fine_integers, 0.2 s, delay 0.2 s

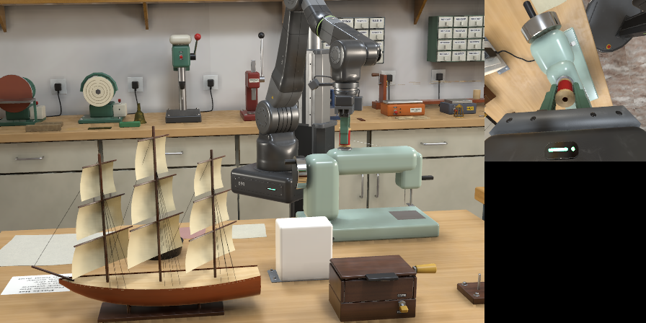R 324 424 264, 0 0 -100, -91 -42 0, 30. Camera 1799 1286 561, -75 -62 -21, -64 77 -2
32436,42367,26357,26477,-16867,8,3049

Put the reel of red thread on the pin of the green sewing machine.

32385,42345,25469,26481,-16867,-2,6249
